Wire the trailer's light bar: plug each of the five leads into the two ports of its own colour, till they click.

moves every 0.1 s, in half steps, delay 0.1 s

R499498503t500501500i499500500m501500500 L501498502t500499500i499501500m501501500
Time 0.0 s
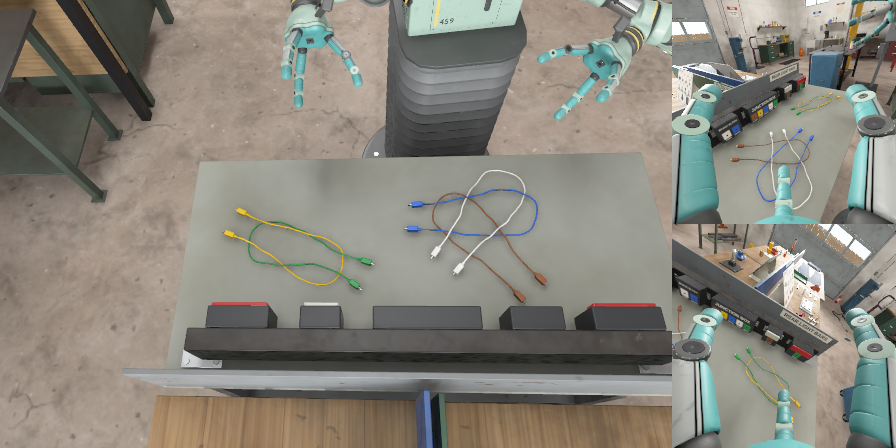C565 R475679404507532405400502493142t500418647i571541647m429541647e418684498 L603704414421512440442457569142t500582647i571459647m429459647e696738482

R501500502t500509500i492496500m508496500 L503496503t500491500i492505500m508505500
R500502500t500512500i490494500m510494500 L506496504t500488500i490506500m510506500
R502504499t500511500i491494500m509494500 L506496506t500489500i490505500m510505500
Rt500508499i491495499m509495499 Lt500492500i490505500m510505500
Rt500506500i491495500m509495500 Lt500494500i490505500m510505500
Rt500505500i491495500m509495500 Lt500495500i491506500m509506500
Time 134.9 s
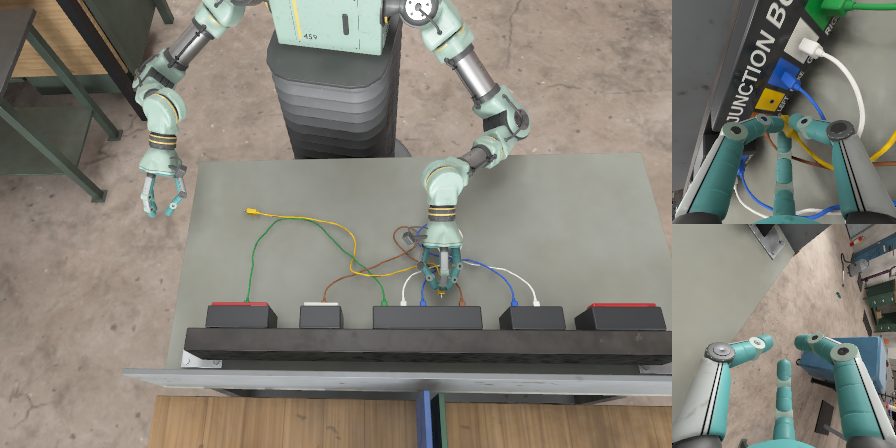C565 R373750379478563426408461494029t500477647i519511647m480511647e357748475 L539770332497553415414543529010t500515646i508496644m487493647e587756432

L500500465510498500500e478486465
L500500465e480484467
L499498472
L500498476502500500500
L500498478
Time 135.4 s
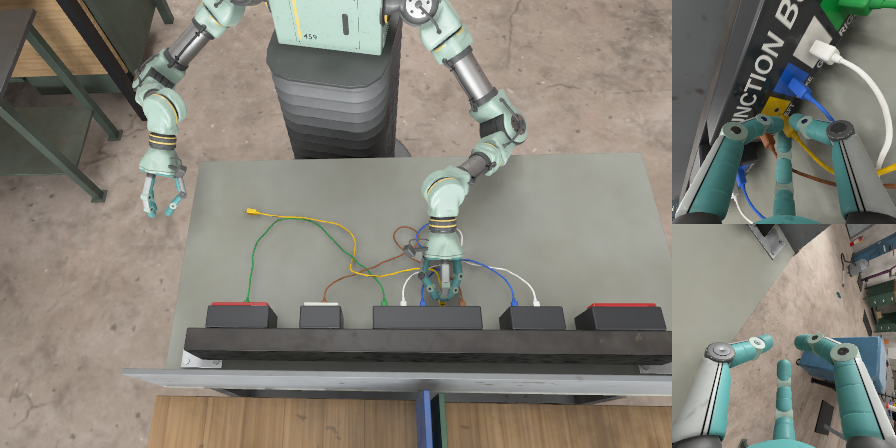C565 R373750379478563426408461494029t500477647i519511647m480511647e357748475 L539770326498557418414541530010t500515646i508496644m487493647e584753426

L499498482496500501500
L498498490488500500500
L499498496484500501500t500497499
Li499500500m506505497
hold
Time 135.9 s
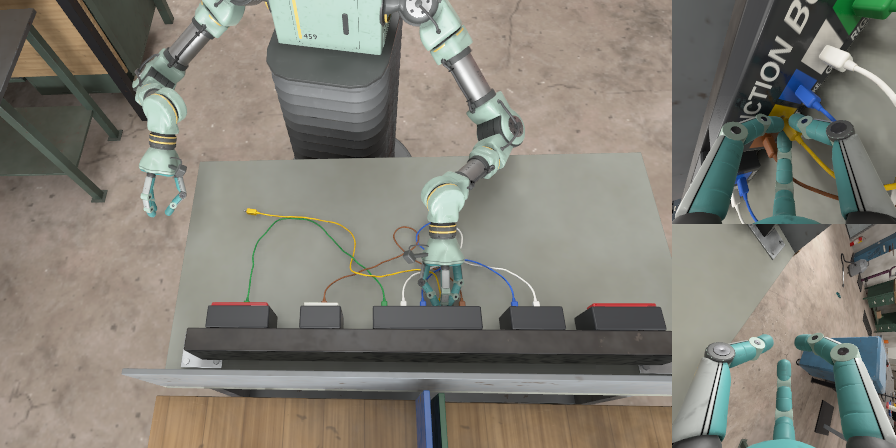C565 R373750379478563426408461494029t500477647i519511647m480511647e357748475 L539771323498553415414543528010t500515646i508496644m487493646e583755427

Lt500495498i498501499m507505496
Lt500494498i497502499m508506496
Lt500493497i496502498m509506495
L502496500498500500500t500490495i494504496m513509493
L502498498494500499500t500484491i487507490m520513486
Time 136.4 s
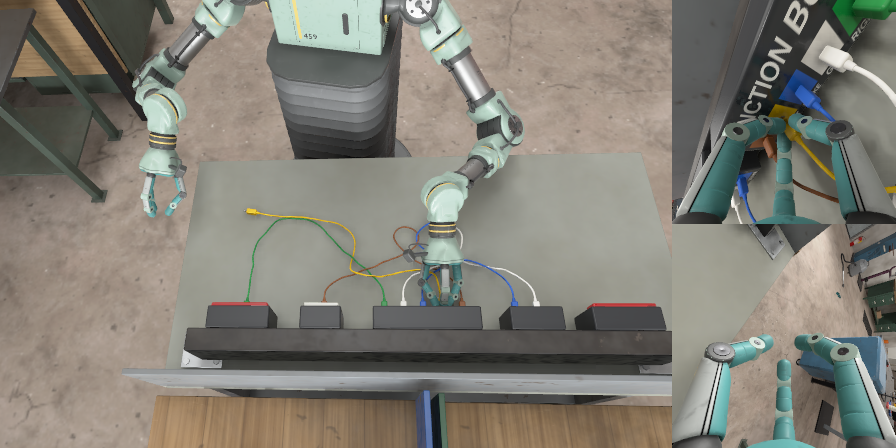C565 R373750379478563426408461494029t500477647i519511647m480511647e357748475 L538770323498552414414543528007t500515646i504497642m487493646e583755427

L503500493490500500500t500481489i485508488m524516482
L502500489488500500500i487508490
L502500487486500501500t500482490m523517483
L501500486486500501500
L501502486488500500500
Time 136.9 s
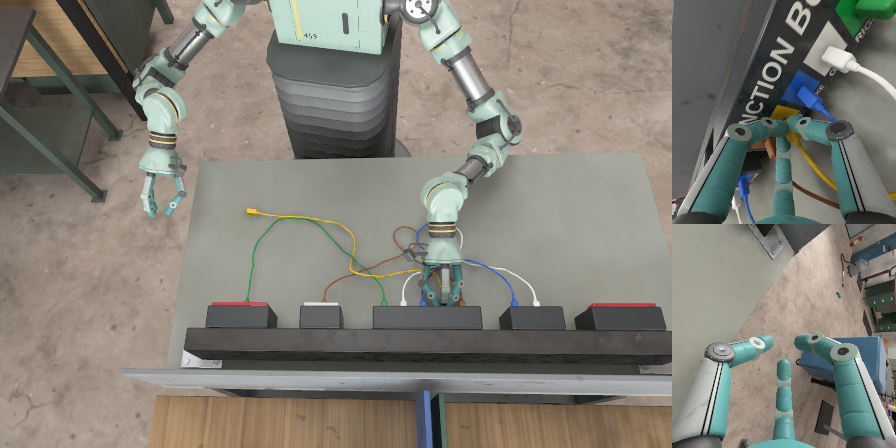C565 R373750379478563426408461494029t500477647i519511647m480511647e357748475 L539770322498546411414545525003t500513645i502499640m489493645e583757429

L500502488
L500502488
hold
hold
L501502486t500481489i487507490m524518481
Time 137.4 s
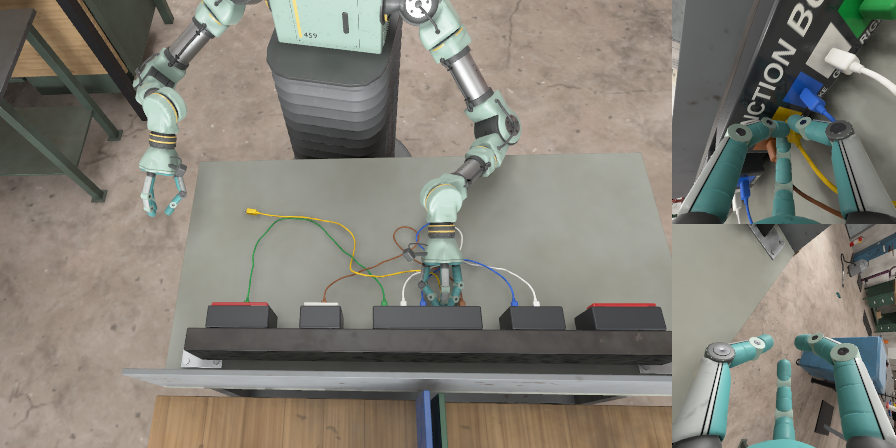C565 R373750379478563426408461494029t500477647i519511647m480511647e357748475 L539770322498542409414546523003t500513645i501499640m488493645e582758429

Lt500480488i486508489m525519480
L501504484t500479488i485509488m528516479
L501504484
L501504484
hold
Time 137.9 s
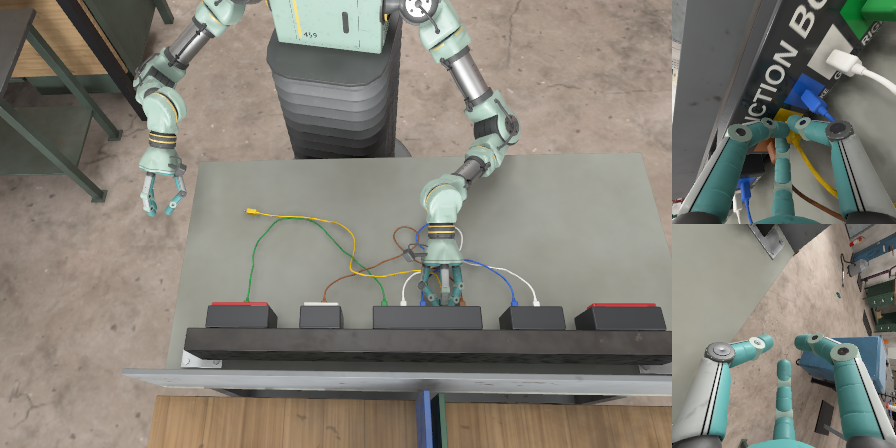C565 R373750379478563425408461494029t500477647i519511647m480511647e357748475 L538770321498542409414546523002t500513645i501499639m490491645e582758429

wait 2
L501502496t500490495i492505495m514510492
L501498504t500501500i499500500m500501500
L500498510498500500500t500502500i501499500m499500500
L501500518496500501500i502499500m498500500
L501504530494500501500
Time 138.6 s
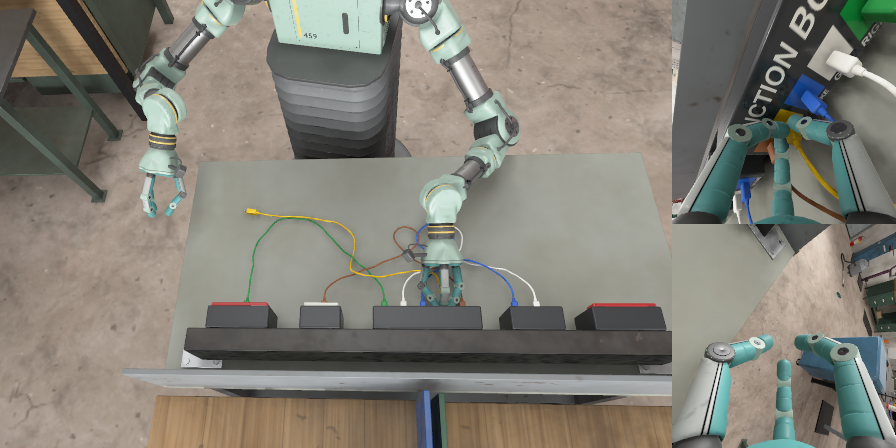C565 R373750378478563426408461494029t500477647i519511647m480511647e357748475 L538770321498542409414546523005t500515645i501499639m488490646e582758430

L502504542492502501500e518512531
L502506542492502501500e518510531
L502504536m501501499
L502502522496500501500
Lt500501500i506497503m499500500
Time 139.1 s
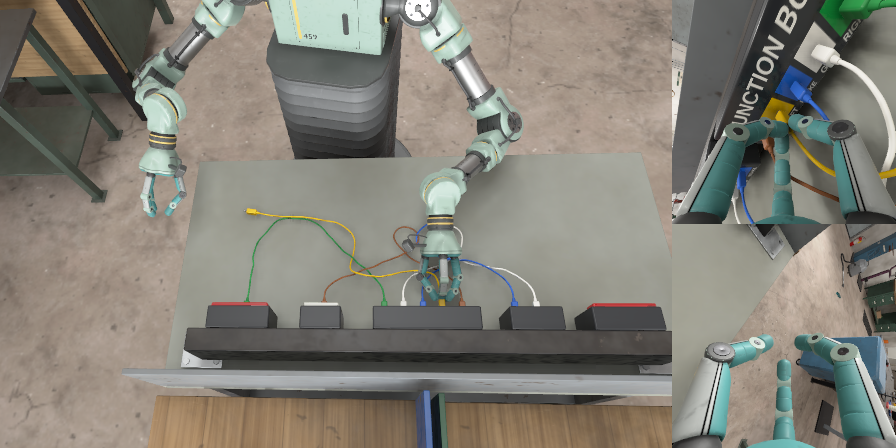C565 R373750379478563426408461494029t500477647i519511647m480511647e357748476 L539771328497538407414546522006t500515645i502498639m488490645e585760436

Lt500502501i510495505m497500501
Lt500503502i510494506
Li508496504
Lt500502501m498500501
L500498502t500495500i499501501m503503500
